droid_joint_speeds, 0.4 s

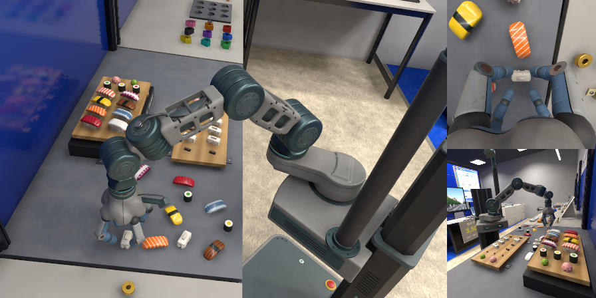R joints -24 -48 47 72 0 61 -12, 358 530 847, 0 0 -100, 9 100 0, 53, tips 0 -36 157, 36 0 157, 0 36 157, -36 0 158. Torso joints 550. Base. Camera -125 830 1660, 44 -60 -67, -72 -68 13

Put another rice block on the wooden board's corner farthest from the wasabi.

[0.01, -0.01, 0.10, 0.04, 0.02, -0.14, -0.02, 0.67, 0.000, 0.000, 0.000, 0.000, 0.000, 0.000, 0.000, 0.000, 0.000, 0.000, 0.000, 0.000, 0.000, 0.000, 0.000, 0.000]
